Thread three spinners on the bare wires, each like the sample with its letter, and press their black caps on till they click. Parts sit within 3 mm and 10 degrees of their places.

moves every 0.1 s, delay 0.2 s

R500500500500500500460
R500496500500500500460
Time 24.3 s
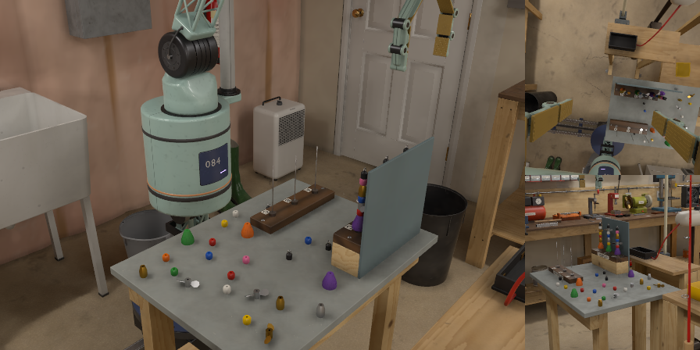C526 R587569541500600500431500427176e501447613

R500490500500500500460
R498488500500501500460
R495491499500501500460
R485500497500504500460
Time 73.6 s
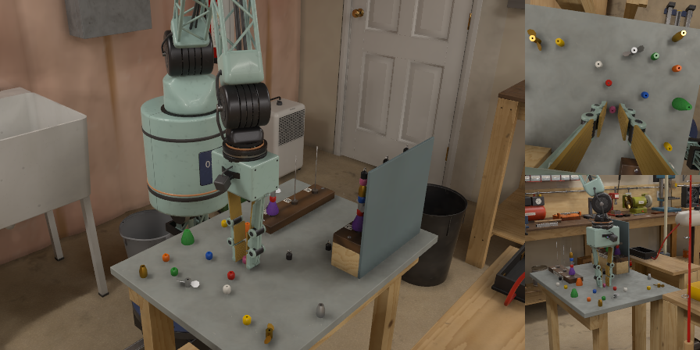C526 R492663495500600500427500569029e475477552

hold
R500500500500500500482
hold
hold
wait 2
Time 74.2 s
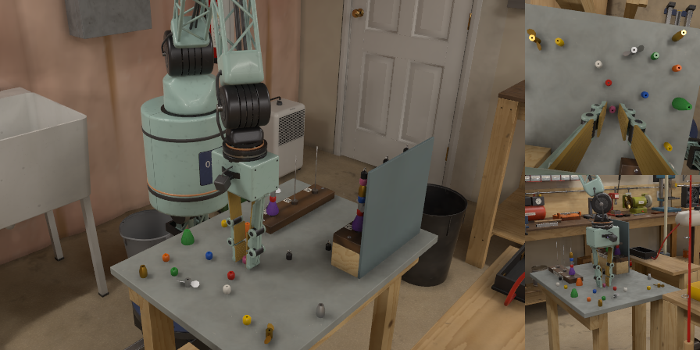C526 R492663495500600500427500569027e475477552

hold
R500500500500500500496
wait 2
R500493500
R501486501
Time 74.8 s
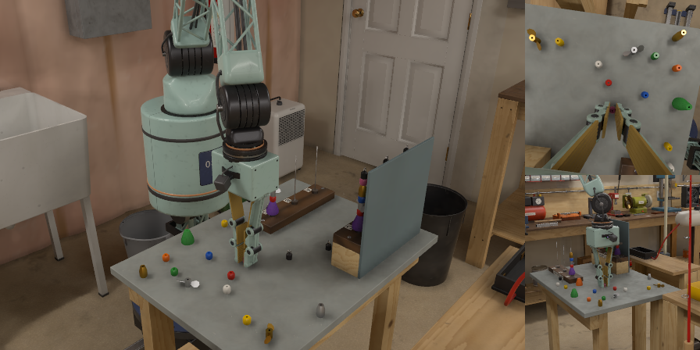C526 R492663495500600500427500569014e475477552

R503474508
R505466516
R508461525
R511461530
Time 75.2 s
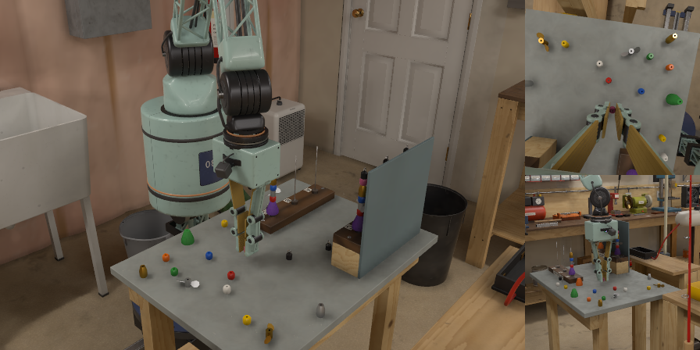C526 R493655497500600500427500569014e474472557

R512463534
R512465537
R513467539
R514469539
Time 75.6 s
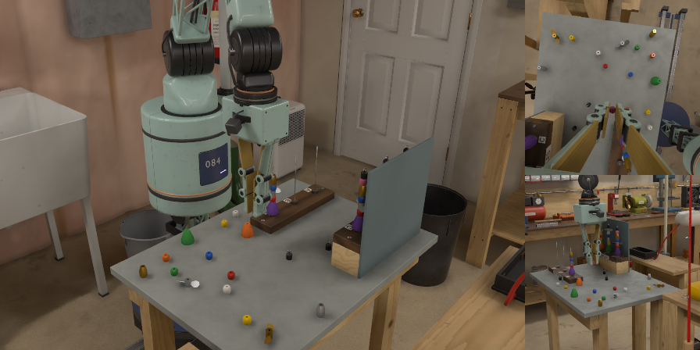C526 R497638511500600498427501569014e474458574

R514474538
R513479537
R511486531
R509493525
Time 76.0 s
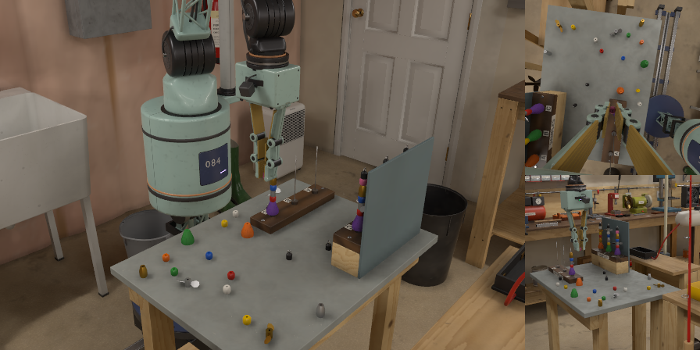C526 R503625528500600498427501569014e474448593

R506498517
R503500510
R502501504
hold
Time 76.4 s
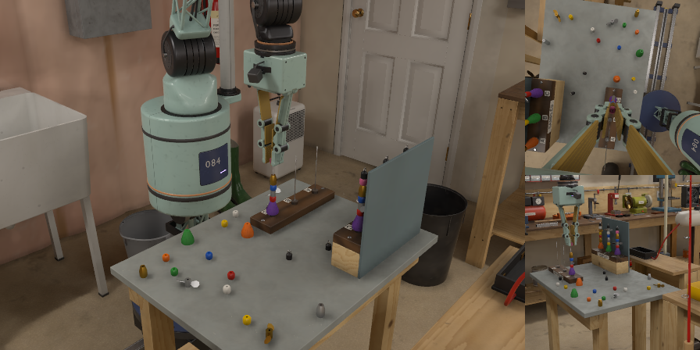C526 R507622538500600499427500569014e474443602

hold
hold
R499503500
R499505500
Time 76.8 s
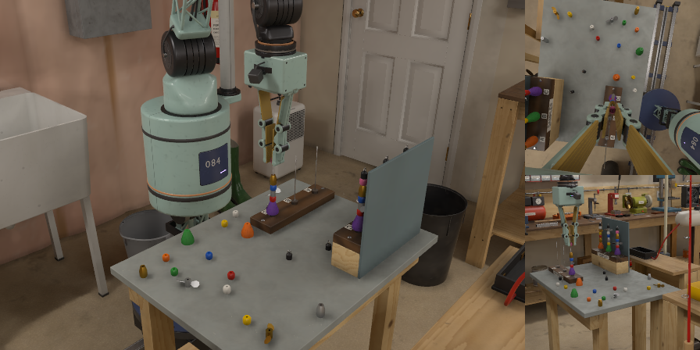C526 R507622538500600500427500569014e475444602

R500506499
R500506499
R500510500
R500513501
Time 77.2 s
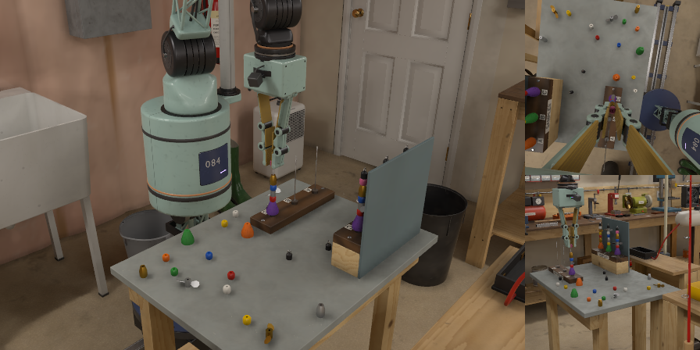C526 R507624538500600500427500569014e475444600

R500511500
R500507500
R500504501
hold
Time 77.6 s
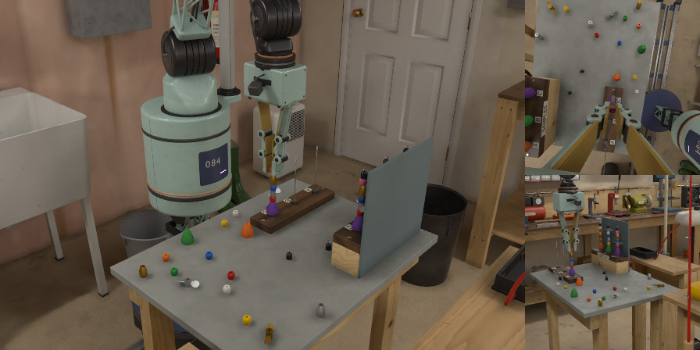C526 R507629538500600500427500569014e477446597

hold
hold
R500500500500500500529
hold
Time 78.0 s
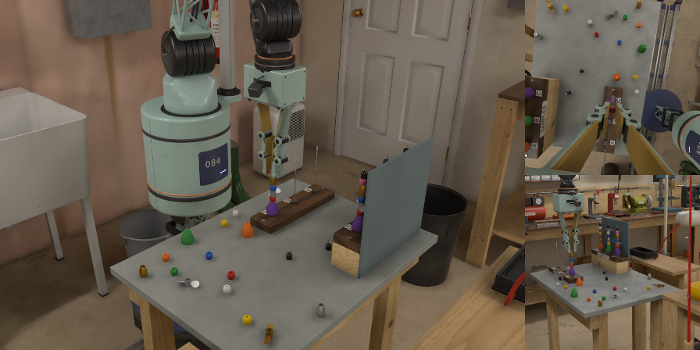C526 R507630538500600500427500569014e477447596

hold
hold
hold
hold
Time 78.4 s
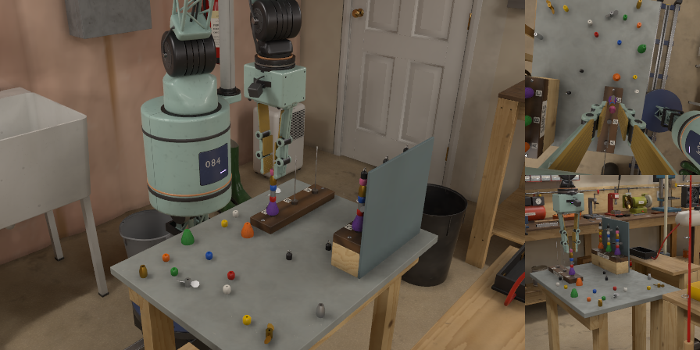C526 R507630538500600500427500569036e477447596

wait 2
R500493499
R498486499
R493481498
R488481494
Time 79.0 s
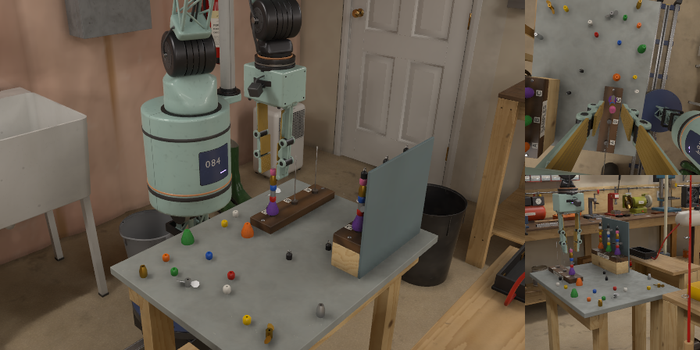C526 R507629538500600500427500569044e477446597

R478491490
R469504485
R463518482
R461526481
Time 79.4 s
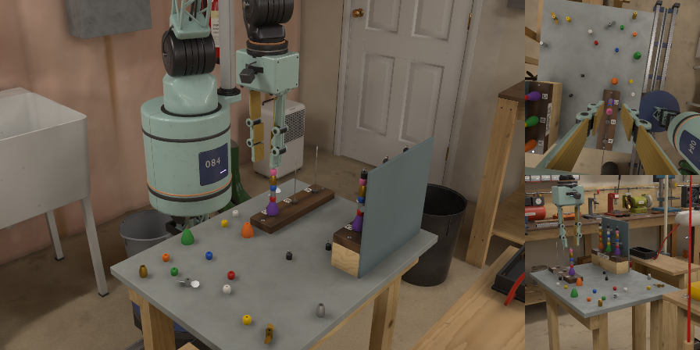C526 R501622536500600500427500568044e471443601

R461530482
R461532482
R462532483
R462532483
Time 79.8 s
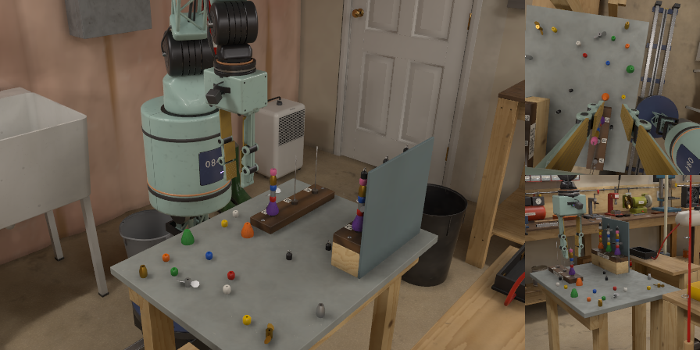C526 R484632528501600501427500568044e465448588

R464530484
R467526486
R472520488
R478515490
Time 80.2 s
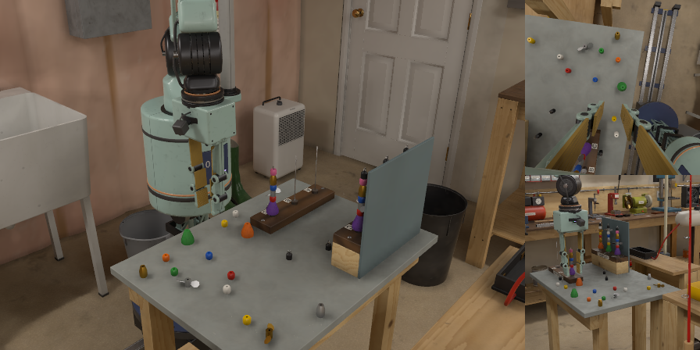C526 R468646520502600501427500569044e458456573

R485510493
R491505495
R496502498
hold
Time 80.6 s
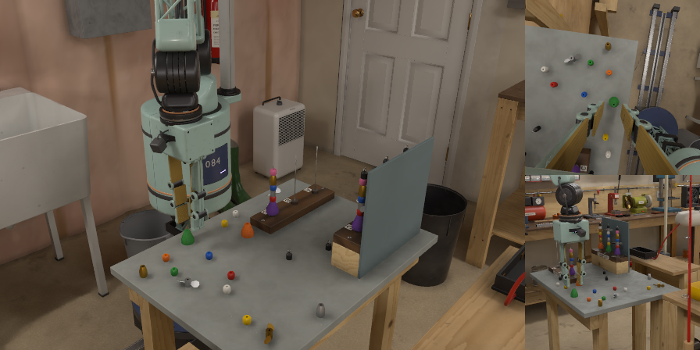C526 R458653516501600501427500569044e452461565

hold
hold
R500505501
R500512501
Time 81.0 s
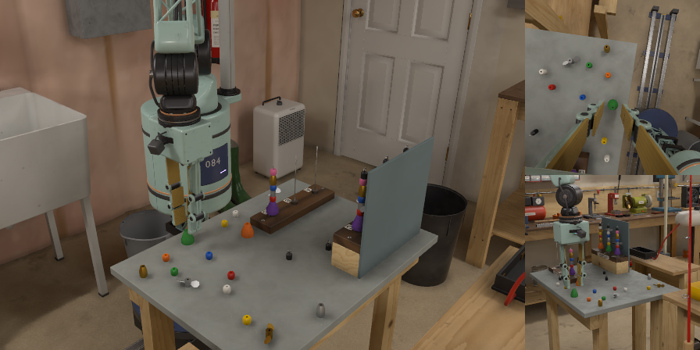C526 R457653516500600500427500569044e452461565

R500518500
R500520500
R500516500
R500510500
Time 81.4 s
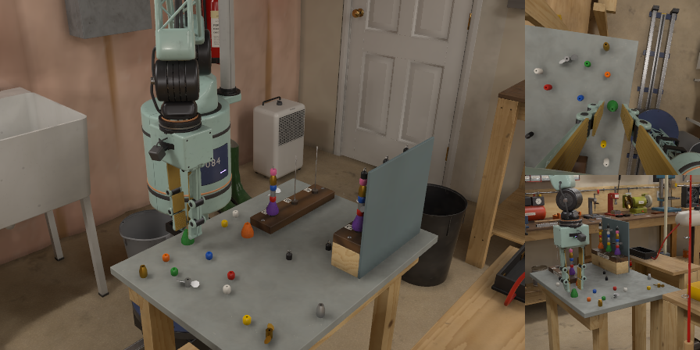C526 R457658516500600500427500569044e453464561

hold
R500501500
hold
hold
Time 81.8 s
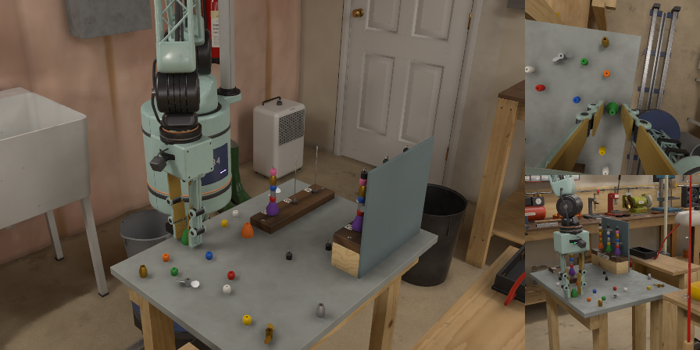C526 R457663516500600500427500569044e453468557

R500500500500500500482
hold
hold
hold
hold
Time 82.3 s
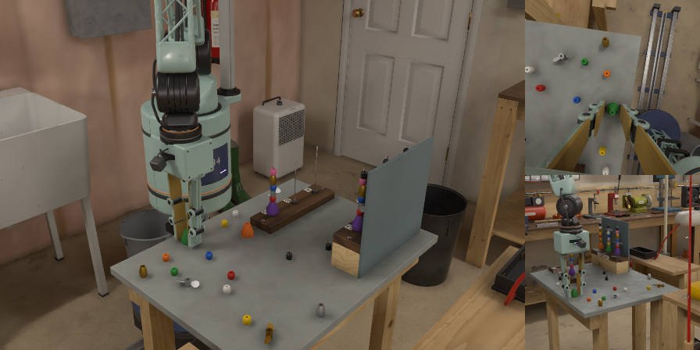C526 R457663516500600500427500569032e453468557

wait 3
R500494500
R501487501
R507477505
R515470509
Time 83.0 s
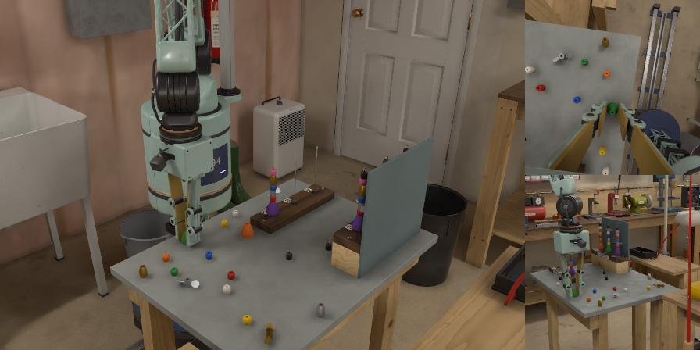C526 R457662516500600500427500569027e453467558

R523465514
R528464517
R531465518
R533467519
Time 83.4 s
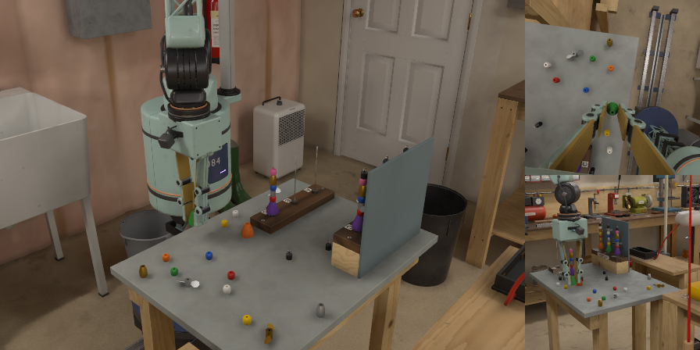C526 R463649520500600499427500569027e456458570

R535470520
R536471522
R537473522
R538474523
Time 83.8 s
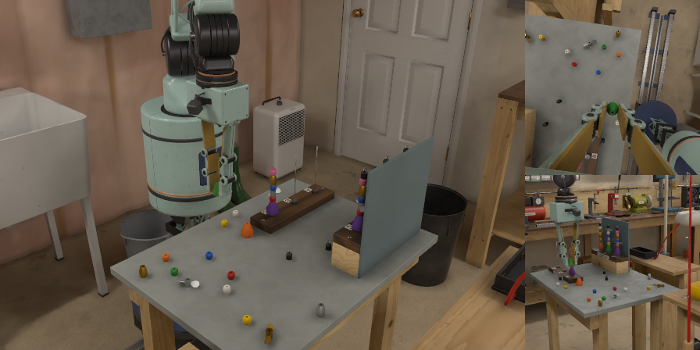C526 R477635528499600499427500569027e463448587

R538477523
R539479523
R541483524
R542487525
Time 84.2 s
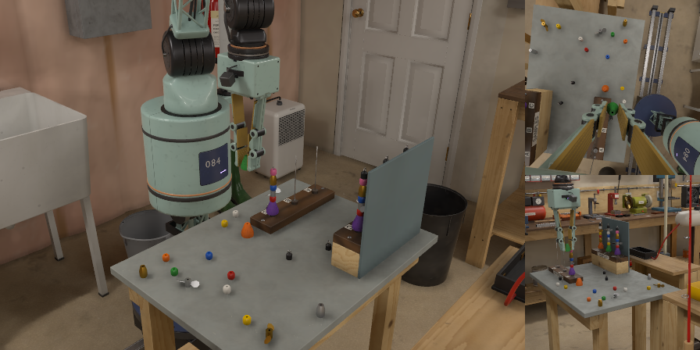C526 R494623538498600499427500569027e468442602

R540495523
R535502520
R528507516
R520510512
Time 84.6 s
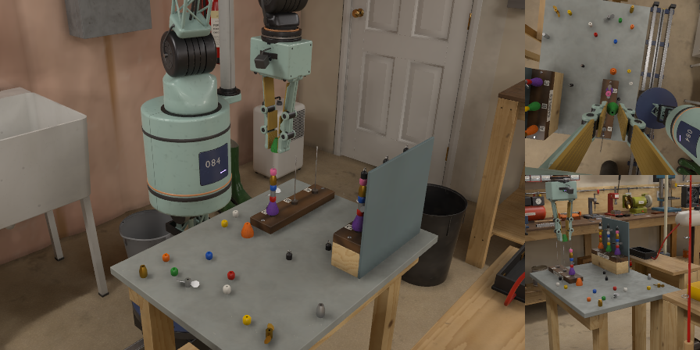C526 R511617548498600499427500569027e475440611

R513511507
R507508504
R503504502
hold
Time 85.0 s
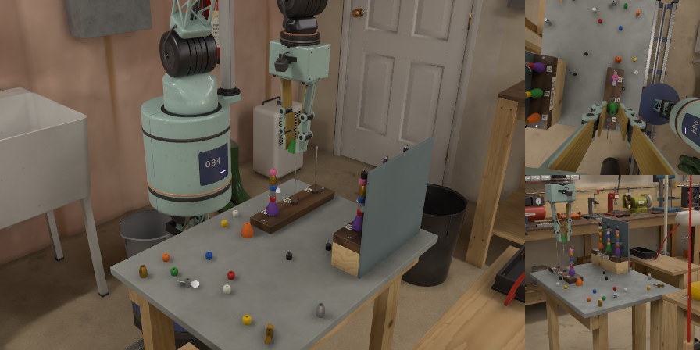C526 R521621553499600499427499569027e481441611

hold
hold
R500502500
R500505500
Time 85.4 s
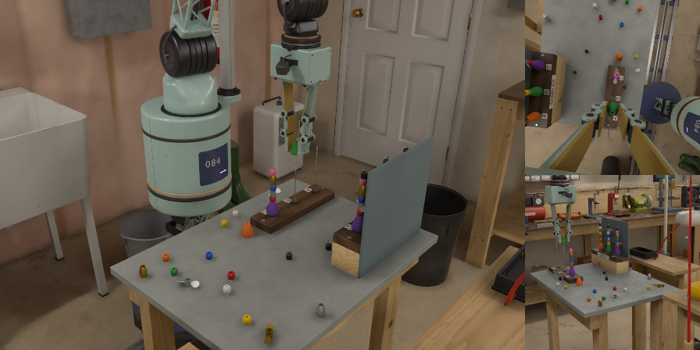C526 R522622554500600500427500569027e481442610

R500507500
R500509500
R500515500
R500522500
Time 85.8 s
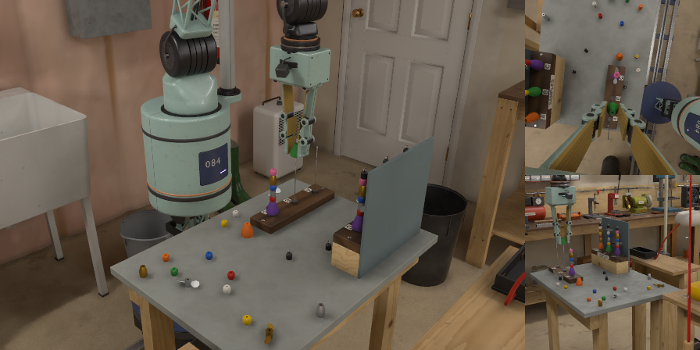C526 R522624554500600500427500569027e482442609

R500531500
R500538500
R500540500
R500538500
